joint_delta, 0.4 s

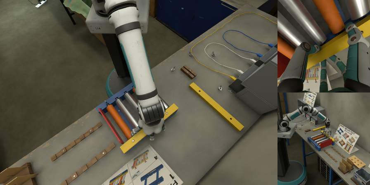R joints -24 53 81 1 45 -19, 638 262 90, 2 2 -100, 74 68 3, 33, tips 0 -25 146, 89 -29 145, 15 19 146, -15 19 146, -89 -29 145. Torso joints 744. Camera 759 256 721, -43 -10 -90, -9 99 -7

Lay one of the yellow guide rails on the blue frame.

R500507498500495500485t500508496i500500500m499494498r501495498l500500500
